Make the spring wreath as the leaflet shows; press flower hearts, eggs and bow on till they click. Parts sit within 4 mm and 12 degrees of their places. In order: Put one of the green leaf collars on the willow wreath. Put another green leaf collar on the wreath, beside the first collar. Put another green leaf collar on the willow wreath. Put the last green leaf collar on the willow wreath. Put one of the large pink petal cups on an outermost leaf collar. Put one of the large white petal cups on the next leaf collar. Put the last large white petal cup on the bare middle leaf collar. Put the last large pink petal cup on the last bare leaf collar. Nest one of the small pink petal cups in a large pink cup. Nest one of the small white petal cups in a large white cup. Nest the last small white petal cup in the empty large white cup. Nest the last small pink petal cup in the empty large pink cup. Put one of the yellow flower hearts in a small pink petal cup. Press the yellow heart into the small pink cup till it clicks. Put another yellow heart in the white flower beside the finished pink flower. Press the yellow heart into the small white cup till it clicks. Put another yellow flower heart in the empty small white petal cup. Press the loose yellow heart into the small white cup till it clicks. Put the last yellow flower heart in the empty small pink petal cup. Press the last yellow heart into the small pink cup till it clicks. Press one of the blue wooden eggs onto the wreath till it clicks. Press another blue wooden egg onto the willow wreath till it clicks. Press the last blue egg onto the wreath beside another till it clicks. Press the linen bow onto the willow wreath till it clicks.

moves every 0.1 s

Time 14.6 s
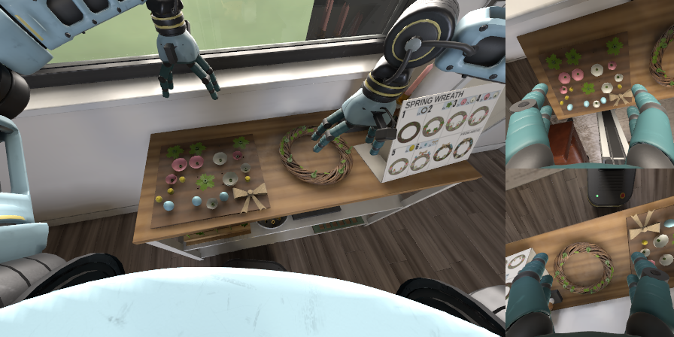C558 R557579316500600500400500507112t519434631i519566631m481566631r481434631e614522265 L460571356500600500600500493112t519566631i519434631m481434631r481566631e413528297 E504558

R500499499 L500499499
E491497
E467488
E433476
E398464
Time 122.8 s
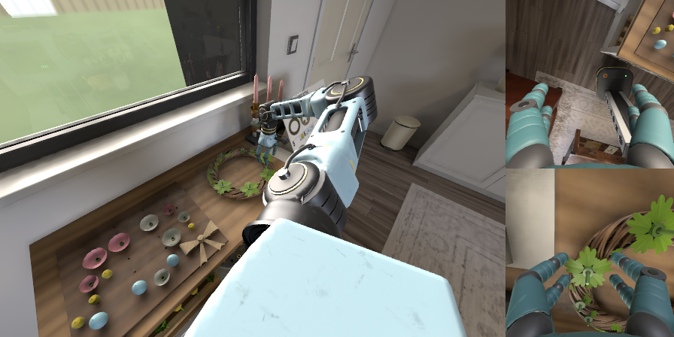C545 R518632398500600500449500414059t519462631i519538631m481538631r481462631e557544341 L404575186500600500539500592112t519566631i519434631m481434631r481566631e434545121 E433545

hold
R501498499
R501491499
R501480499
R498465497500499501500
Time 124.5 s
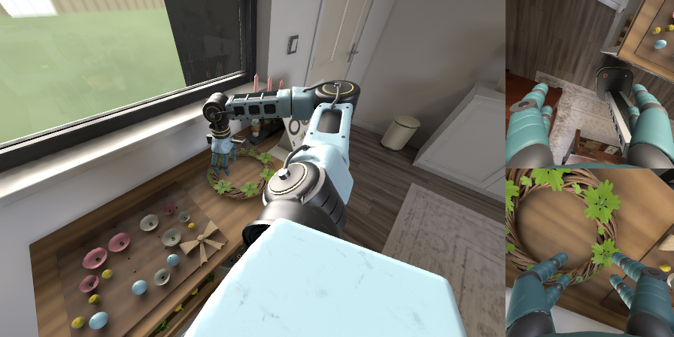C545 R475613363501600500478500402060t519462631i519538631m481538631r481462631e550547346 L404575186500600500539500592112t519566631i519434631m481434631r481566631e434545121 E433545

R441502450500488501500
R441502451500488501500
R441502451499488501500e441537511
R441502451500489501500e439533507
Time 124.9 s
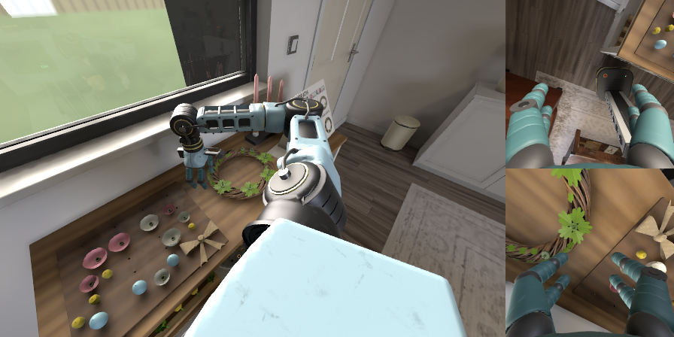C545 R456614348500600500491500400060t519462631i519538631m481538631r481462631e535559351 L404575186500600500539500592112t519566631i519434631m481434631r481566631e434545121 E433545

R441502451500489501500
R441503451500488501500
R441504451500488501500
R442507451500488501500
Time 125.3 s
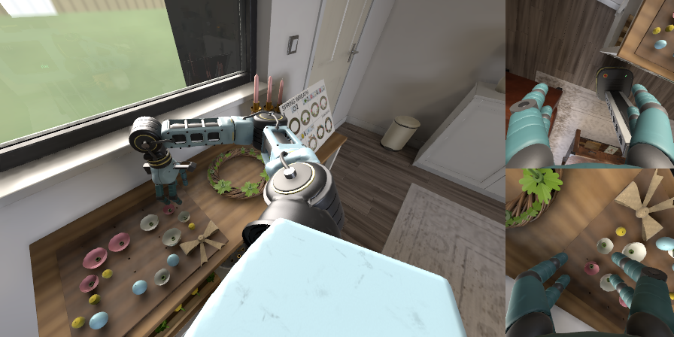C545 R437615333500600500504500400060t519462631i519538631m481538631r481462631e514568351 L404575186500600500539500592112t519566631i519434631m481434631r481566631e434545121 E433545

R442509451500488501500
R442511451500488501500
R442512451500488501500
R443513451500489501500
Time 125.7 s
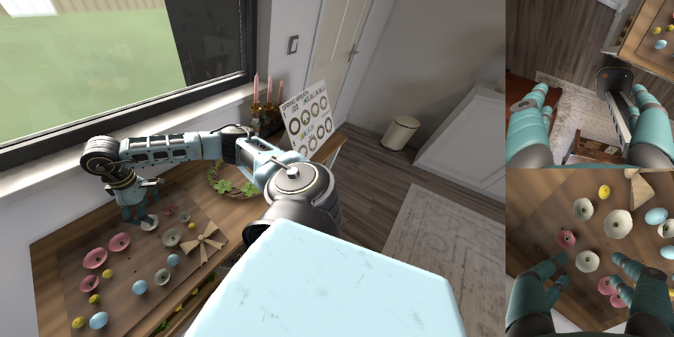C545 R419619318501600500517500401060t519462631i519538631m481538631r481462631e493573343 L405575186500600500539500592112t519566631i519434631m481434631r481566631e434545121 E433545

R443513452500489501500
R443514452500489501500
R443514453500488501500
R446513455500489502500
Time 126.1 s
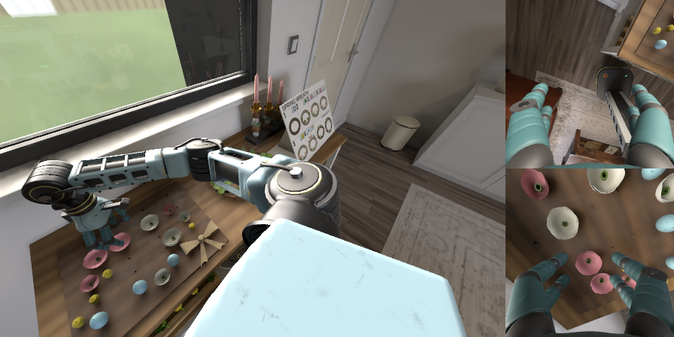C545 R400623303502600500529499404060t519462631i519538631m481538631r481462631e474574330 L405575186500600500539500592112t519566631i519434631m481434631r481566631e434545121 E433545

R451512459501491502500
R459510466501493502500
R470507475
R481505484
